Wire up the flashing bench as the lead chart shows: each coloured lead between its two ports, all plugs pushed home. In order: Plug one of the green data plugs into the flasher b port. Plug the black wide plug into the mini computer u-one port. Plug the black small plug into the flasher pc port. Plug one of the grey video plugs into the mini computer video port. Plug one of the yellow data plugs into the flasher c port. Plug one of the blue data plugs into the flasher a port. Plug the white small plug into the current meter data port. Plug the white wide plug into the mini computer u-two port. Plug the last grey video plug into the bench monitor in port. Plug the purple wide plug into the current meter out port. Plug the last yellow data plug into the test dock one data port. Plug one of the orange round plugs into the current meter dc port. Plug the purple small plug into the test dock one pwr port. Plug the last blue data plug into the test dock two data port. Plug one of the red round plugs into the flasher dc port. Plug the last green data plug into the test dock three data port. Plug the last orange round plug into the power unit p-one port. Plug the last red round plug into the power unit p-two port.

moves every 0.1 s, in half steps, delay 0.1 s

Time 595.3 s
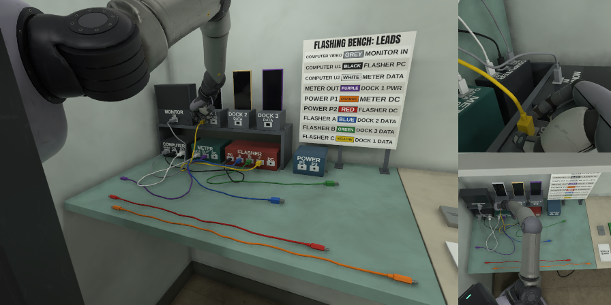C519 R477550487520585549407502536009t514526603i512558606m505537553r491536548e494468399

Ri500499500m500500505r500499505
Rm500500505r501499504
Rt500499500m500501503r501499504
Rm500500502
Rm500500502r500499502
hold
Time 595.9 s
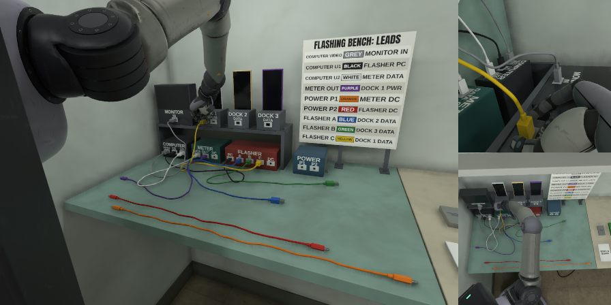C519 R477550487520585549407502536013t513522604i512558606m506537560r492534555e494468399

R498494496m500500502
R494478488
R489460479
R484446470
R486446469
R488460477
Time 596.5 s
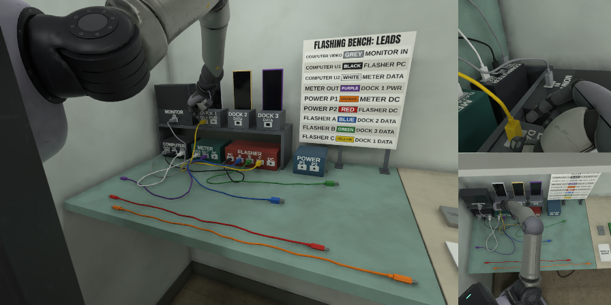C519 R476545484520585549407501536013t513522604i512558606m506537562r492533556e495464397

hold
R495490496
hold
hold
hold
hold
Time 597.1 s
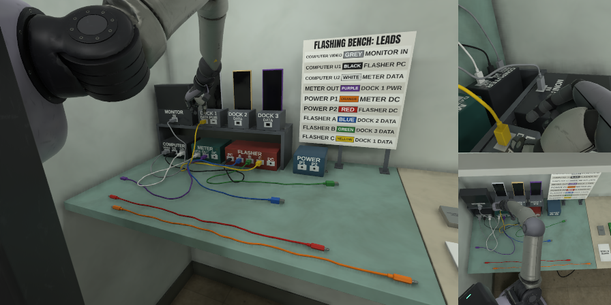C519 R475541482520585549407502536013t513522604i512558606m506537562r492533556e494459394

R499498498
Rt500496501i500504501
Rt499486502i499515501
Rt500476501i500525500
Rt500472498i501526497
Rt500479497i501518497
hold
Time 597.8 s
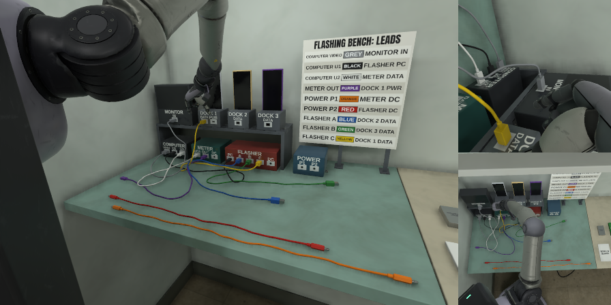C519 R475541482520585549407502536050t513498605i512584606m506537562r492533556e494459394

Rt500495499
hold
Rt500501500i500499500
R492498484t501509500i500492501
R481498465t500513496i500489497
R468498438t500515489i500485489
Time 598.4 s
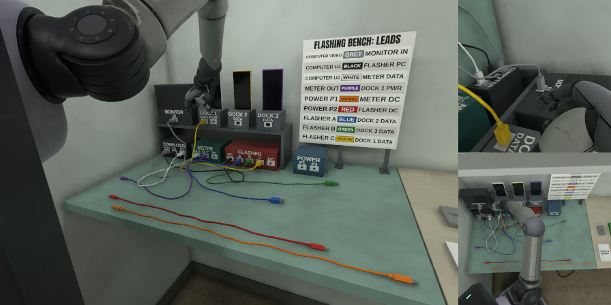C519 R475541482520585549407502536057t513492604i513586605m506537562r492533556e494459394

R457498414t500513488i500488487
R450498400t500511490i500490490
R446498393t501511495i501490496
R451500402t501509498i501490499
R456500417i501495499
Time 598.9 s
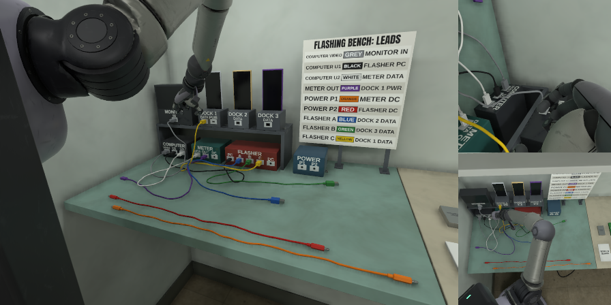C519 R468541466521584549407501536026t513513591i513566592m506537562r492533556e501455385

R469500442t500502500i501495500
hold
Ri500497500
R495498496t500502500
Rt501503500
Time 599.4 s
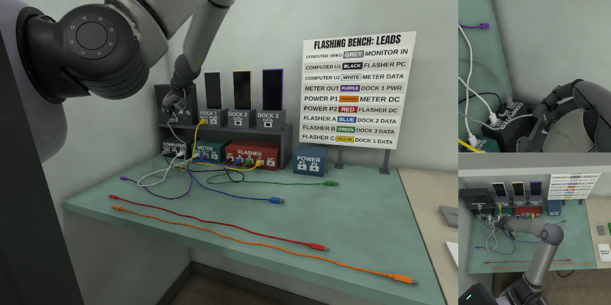C519 R462541455520584549407501536017t514518591i514558592m506537562r492533556e506454379

Rt500501499i500498499
Rt500503500i500499500
R489502497498494501500t500504499i501496499r500500499
R468508490497484504500t501509497i502492497m500500497r500500498
R436518477497470508500t500501500i500499500m499500500r500501500
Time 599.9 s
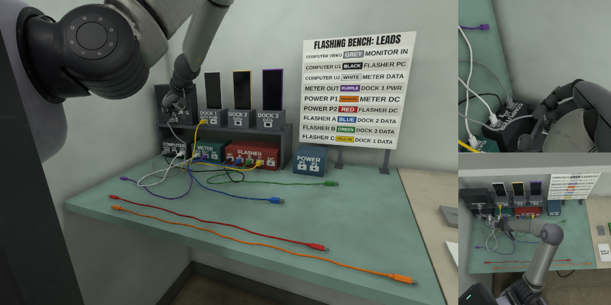C519 R462541454520585549407501536012t514522590i514556591m506537562r492533555e505454379

R402526459495454512500t500498501i499503501m500500501r500500501
R375534437493438517500
R357536412491424521500e510558545
R353534387487412523500e512572545
R362530367487404523500e516582544
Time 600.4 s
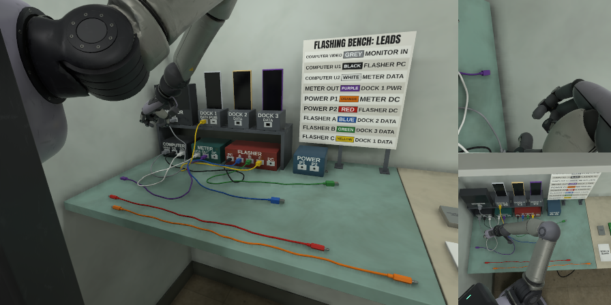C519 R442546446497587549400494505012t514522591i514556591m506537562r492534556e506460385

R382528352488400520500e516590539
R410524350492402515500e518594531
R442524359497406511500e520594521
R472524377504414503500e522594511
R496528398509424495500e522588504
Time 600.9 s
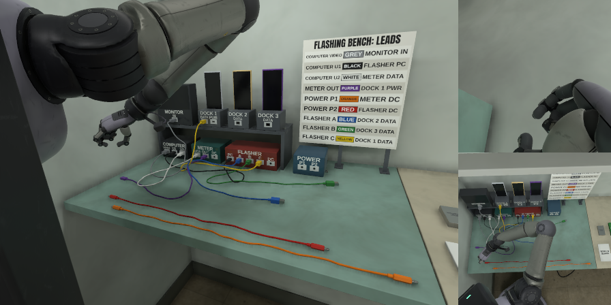C519 R419552417460588527420481443012t514522591i514556591m506537562r492534556e509477392

R515532425513438491500e522582495
R526534450517450484500e520570492
R532534470518462484500e517554489
R530528484516472483500
R525522491513482486500e511530490
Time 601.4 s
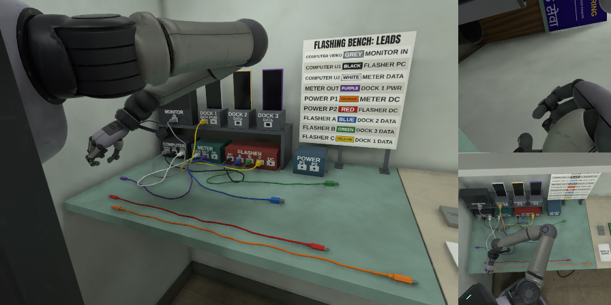C519 R421558402456588516451491413012t514522591i514556591m506537562r492534556e513492392

R516514496509490491500e507524492
hold
hold
hold
hold
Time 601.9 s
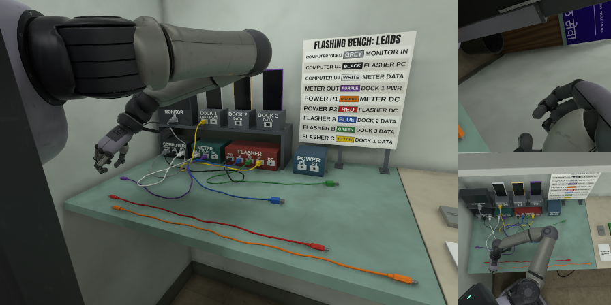C519 R425561401460590518458500409012t514522591i514556591m506537562r492534556e514496391

hold
R499502498
R500520500
R500544500
R500572500501500497500
R498588501
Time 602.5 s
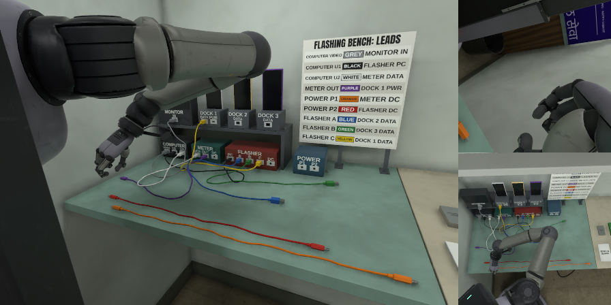C519 R425565401460590518458500409012t514522591i514556591m506537562r492534556e514497391

R499586498
R499574498
R499548498
hold
hold
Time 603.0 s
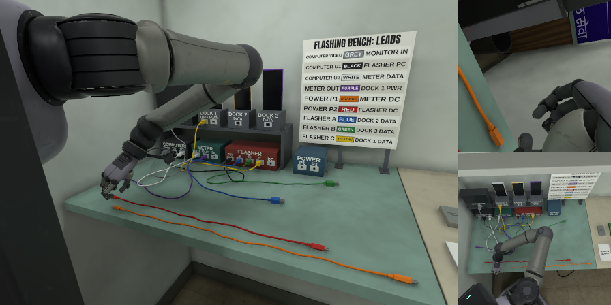C519 R425580401461590518458500409012t514522591i514556591m506537562r492534556e510503395

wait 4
R498498501
hold
hold
hold
R494516505500498500500t500501500
R489532510
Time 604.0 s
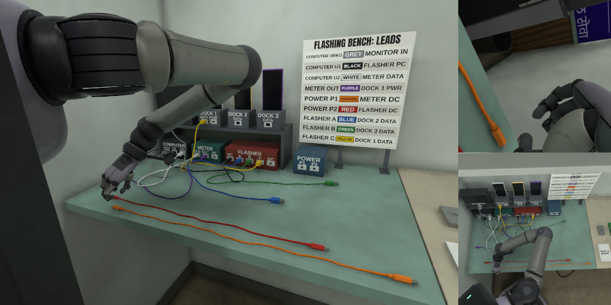C519 R425580401461590519458500409012t514522591i514556591m506537562r492534556e510503395

R487550514
R488556511500498500500e476534515
R492552506
R496540502
R498524501
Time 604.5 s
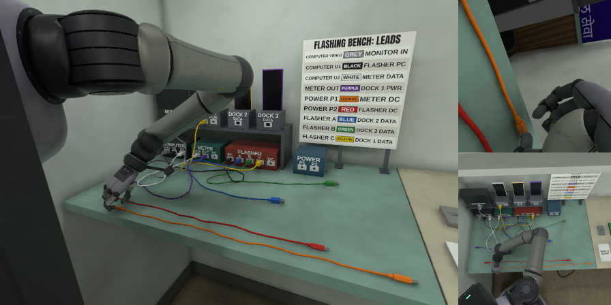C519 R423590403461590518459500409011t514523591i514556591m506537562r492534556e505508398

hold
hold
Ri500499500
hold
hold
Rt500504500i500495501
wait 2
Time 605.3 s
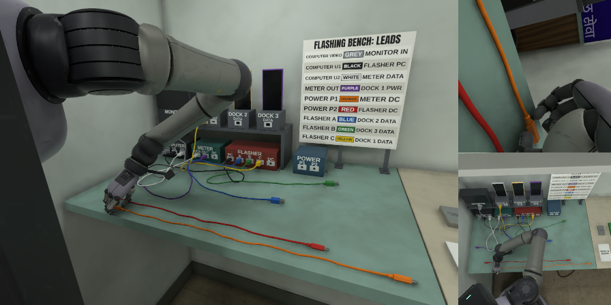C519 R423592403461590518459500409009t514524591i515554592m506537562r492534556e504510398

R500502500t501503500i501495500
Ri501494500
Rt500498500
Rt500496500i501495500
Rt500501499i500498499r500500499
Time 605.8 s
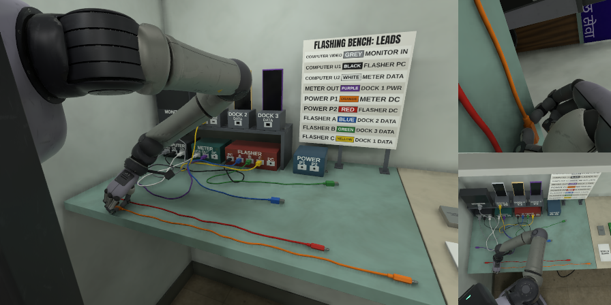C519 R423592403461590518459500409003t515527591i516548592m506537562r492534556e505510398

Rt500504498i500498498m500500498r500500498
Rm500500497r500500497
R497498499t501504499i501497499
R497492499i501496499m500500497r500500498
R497486499t501504499i501495498m500500497r500500498
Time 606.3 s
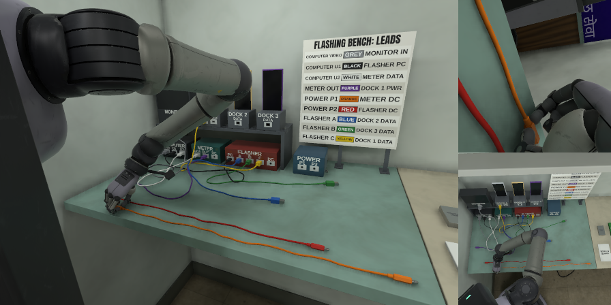C519 R423592404461590518459500409002t515527590i516547591m506537560r492534553e505510398

R497478499t500506498i500494497r500500498
R499474498t500504499i500496498m500500497r500500498
R499472498r500501498
R499474498m500500498
R497476499
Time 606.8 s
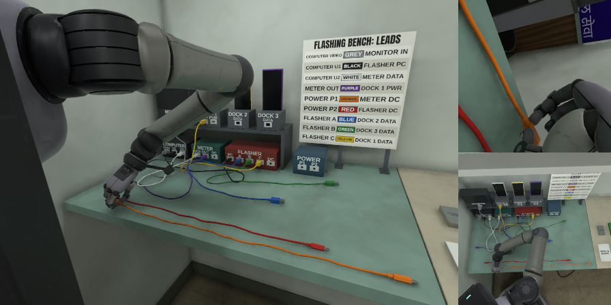C519 R423588404461590518459500409002t515528591i516546591m506537556r492534550e506507398

R497482499
hold
hold
hold
hold
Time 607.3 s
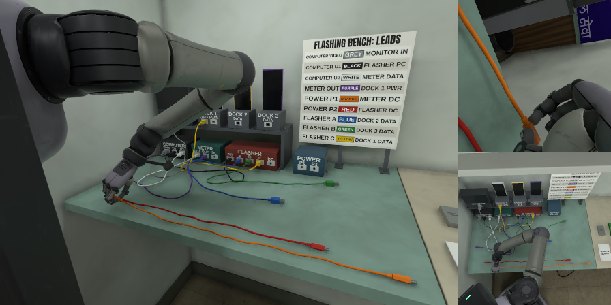C519 R423585404461590518459500409002t515528591i516546591m506537555r492535549e506506398

R506482503498508501500t500506498i501494497r500501499
R515460510498518501500t500507497i501493496m500500499
R526434520496530502500t500508497i501492496m500501498r500501498
R532416526495540503500
R536408531496546505500
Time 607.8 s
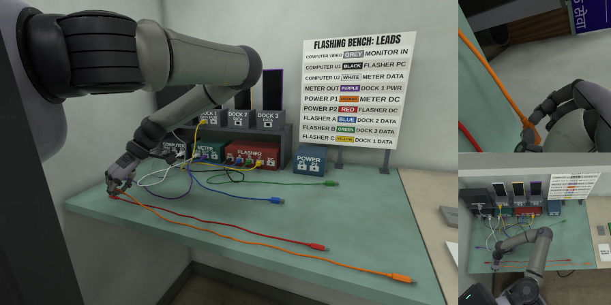C519 R426579406462590521450499414001t514528591i515546592m506538554r492536548e510503395

R540410533494550505500i502492495
R541422535494550505500t501508496i502491494
R541440535494550505500i502492495
R540460533496550505500
R541476535497550506500t501507497
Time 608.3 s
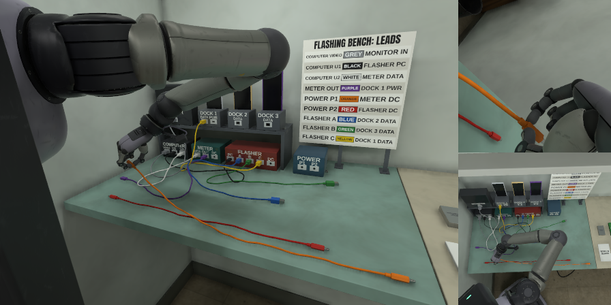C519 R434563413468590529424494436001t514528590i518545592m506538553r492536547e521497381

R543488534497550506500
R543494534497550506500
R543498534497550506500
R541500535499550507500
R541500535499550507500
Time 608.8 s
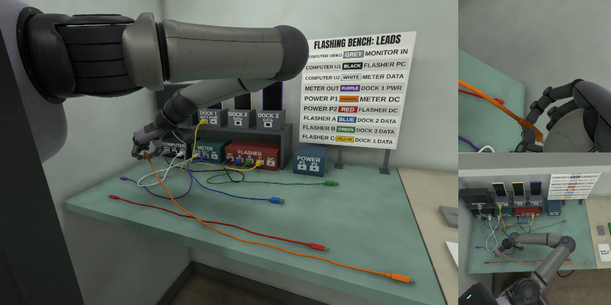C519 R443561420475590537407488466001t514528590i518545592m506538553r492536547e526498370

R541502535499550507500
R541506535499550507500
R541516535499550507500
R542528537501550506500t502507497i499492495
R542538537501550506500
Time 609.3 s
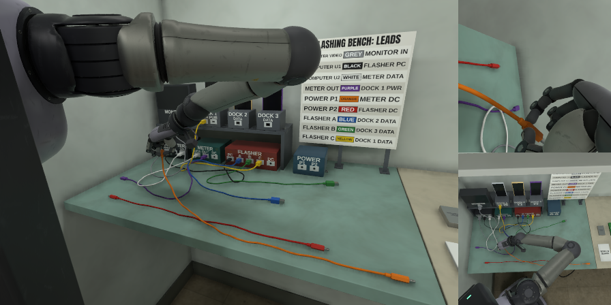C519 R452562428485589543401483500001t514528590i518545592m506538553r492536547e529499362

R537540532503544505500
R530538527503536505500
R525536523502530504500
R526534527502526504500
R537538549502528504500
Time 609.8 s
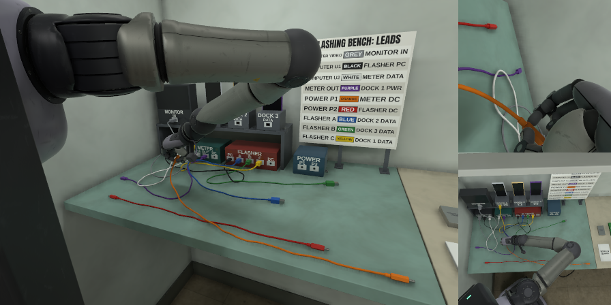C519 R460570434494588547406479526001t515528591i516545592m506538553r492536547e529500361

R548540574503530505500
R551532589502524504500e485508553
R547520590t502508496
R546506591501508502500t502510495i502490493
R549504598t502509496i502491494r500501499
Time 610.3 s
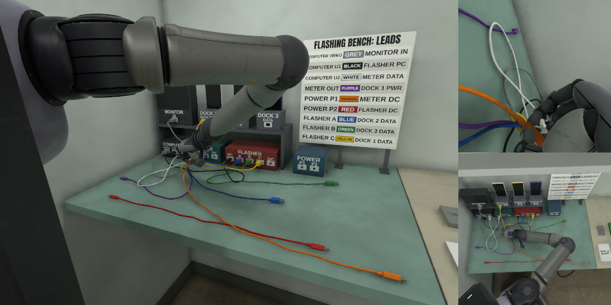C519 R468577449499587548411476540001t515528591i516545592m506538553r492536547e527502369

R555506605t501508496i501492495
R549510598e444468590
R540512581
R523508553t501511494i502490494
R511504526t501513493i502489493
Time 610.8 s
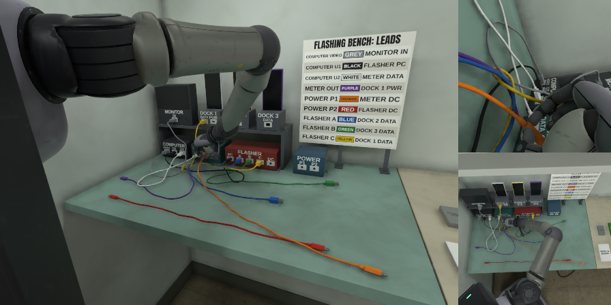C519 R478579468499588548412476541001t515528591i516545592m506538553r492537546e517495386

Rt501511494i502490494
Rt501509496i501492495m500500499
hold
hold
R497500499
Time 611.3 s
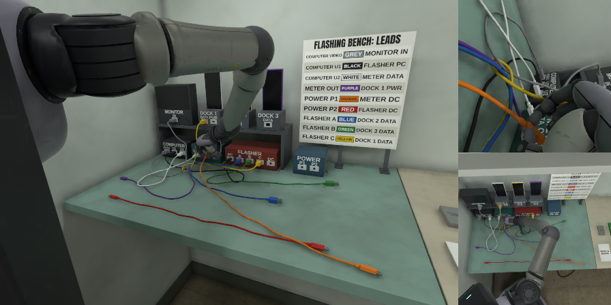C519 R479580470499588548412476541001t514528591i516545592m506538552r492537546e515495390

R500508500498494501500
R502516504495486503500
R504528507490476507500
R505538509485470510500
R504542512482468509500
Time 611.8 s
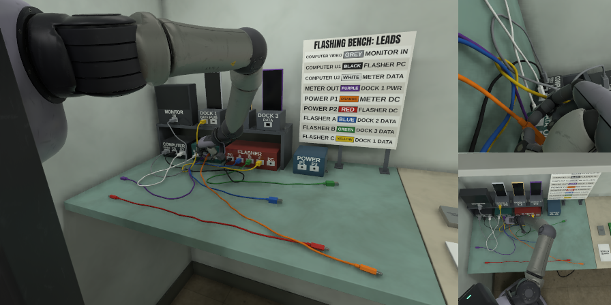C519 R479583471493589545410475535001t514528591i516545592m506538552r492537546e512495393

R505538513484468508500
R507526519489476506500
R511514526493484504500t501510495i502491494
R509504522t501509496i502492495
hold
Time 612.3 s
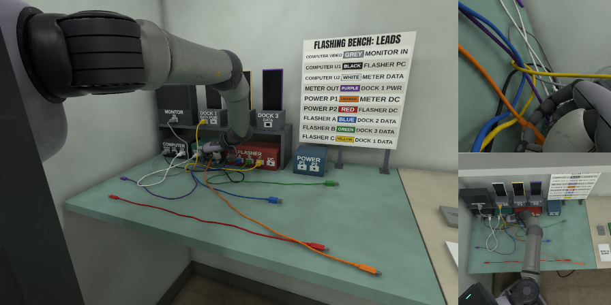C519 R481589474481592535406473521001t514528591i516545592m506538552r492537546e500504403

hold
hold
hold
hold
hold
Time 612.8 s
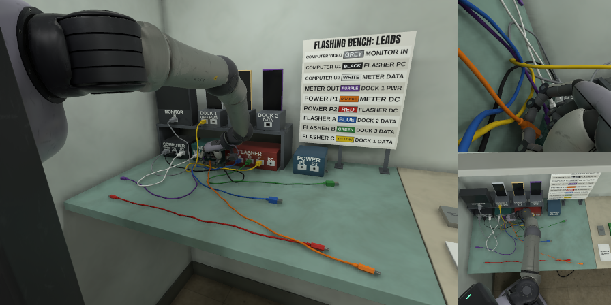C519 R481589475481592534406473520000t514529591i521545592m506538552r492537546e497507404

hold
Rt503509496i497492495
hold
hold
hold
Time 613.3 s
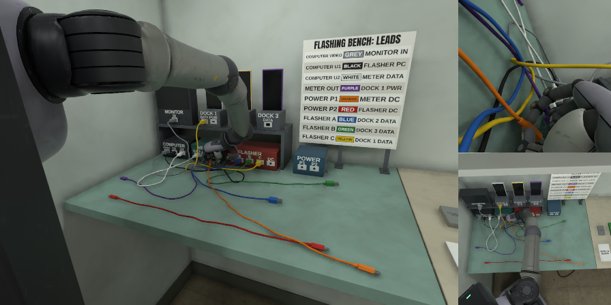C519 R481589475481592534406473520000t514529591i518546592m506538552r492537546e497507404

R500496496500516500500
R499492494500532500500
R497490490500544500500
R494488489502548499500
R494488489500548500500
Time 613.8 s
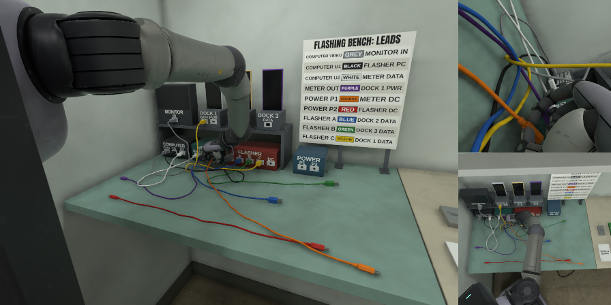C519 R481589475487592537410473535000t515529591i517546592m506538552r492537546e501502402

R493488490500550500500t503510495e555488451
R493490490500550500500t503509496i500492495e557512445
R493488490500546500500e559532435
R499490494500532500500
R504492498
